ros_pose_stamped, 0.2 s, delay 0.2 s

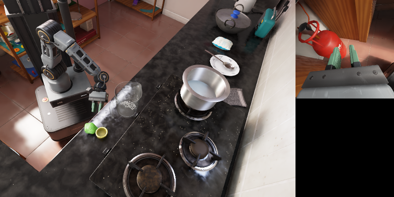R 490 137 719, 76 -45 -48, -57 -80 -16, 26. Base. Camera 1022 30 1577, -46 39 -80, 48 86 14
pose: {position: {x: 0.4901, y: 0.1373, z: 0.7186}, orientation: {x: 0.804, y: -0.301, z: 0.504, w: 0.089}}
gripper: {position: 0.0260}
base: {forward: 0.0000, left: 0.0000, turn_left: 0.000}

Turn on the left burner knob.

pose: {position: {x: 0.4540, y: 0.1959, z: 0.7788}, orientation: {x: 0.804, y: -0.388, z: 0.433, w: -0.121}}
